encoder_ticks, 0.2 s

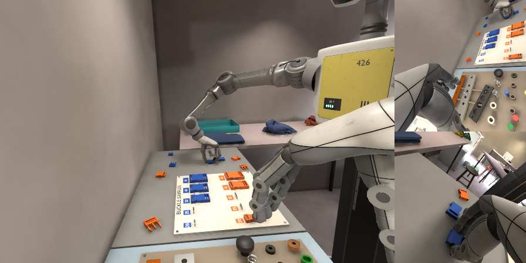R joints 55 76 -91 79 -68 85 20, 422 -474 816, 0 0 -100, -97 24 0, 26, tips 14 26 135, 26 67 136, 7 68 136, -11 43 71. L joints 60 85 -53 111 110 -56 -24, 602 342 1066, 0 0 -100, -50 86 0, 104, tips 9 10 133, 25 -112 135, 6 -113 135, -11 -113 131. Torso joints 749. Base. Camera 789 488 1224, -29 -93 -23, -95 30 -4
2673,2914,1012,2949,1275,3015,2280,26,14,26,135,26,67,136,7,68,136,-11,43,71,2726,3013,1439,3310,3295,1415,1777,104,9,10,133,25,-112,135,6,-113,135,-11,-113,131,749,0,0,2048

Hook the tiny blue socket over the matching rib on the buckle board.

2673,2914,1012,2950,1274,3014,2280,9,15,37,132,25,65,135,7,64,134,-11,43,69,2726,3013,1439,3310,3295,1415,1778,104,9,10,133,25,-112,135,6,-113,135,-11,-113,131,749,0,0,2048
